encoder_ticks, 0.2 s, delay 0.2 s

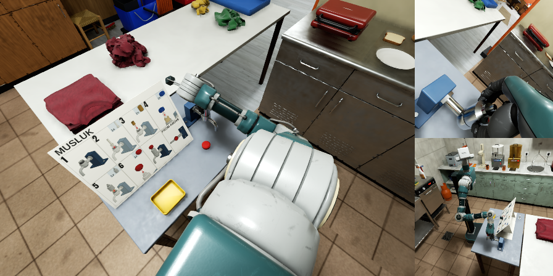R joints -7 44 12 109 7 -103 83, 380 -503 147, -1 -1 -100, 3 -100 1, 34, tips 16 21 124, 24 71 125, 6 70 125, -10 40 62, -21 39 56. Torso joints 821. Base. Head -57 57. Camera 90 -64 729, 29 -45 -84, -84 -54 0
1963,2544,2187,3284,2126,876,2993,34,16,21,124,24,71,125,6,70,125,-10,40,62,-21,39,56,821,0,0,2048,1397,2699

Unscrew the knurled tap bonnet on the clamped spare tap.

1709,2630,2340,3331,2367,1262,2616,19,16,36,121,23,63,123,6,63,123,-9,40,58,-21,40,53,821,0,0,2048,1397,2698
